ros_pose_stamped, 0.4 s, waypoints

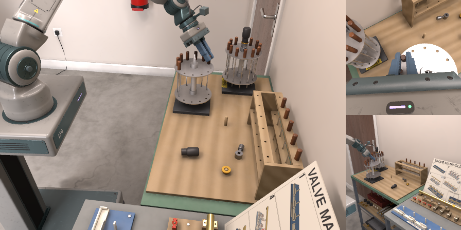R 640 242 204, 56 -33 -76, -50 -87 0, 11. Camera 554 -733 691, -4 79 -61, 100 5 0
pose: {position: {x: 0.6398, y: 0.2416, z: 0.2043}, orientation: {x: 0.907, y: -0.243, z: 0.333, w: 0.091}}
gripper: {position: 0.0108}

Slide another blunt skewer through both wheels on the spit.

pose: {position: {x: 0.6409, y: 0.2419, z: 0.2042}, orientation: {x: 0.907, y: -0.243, z: 0.332, w: 0.090}}
gripper: {position: 0.0258}
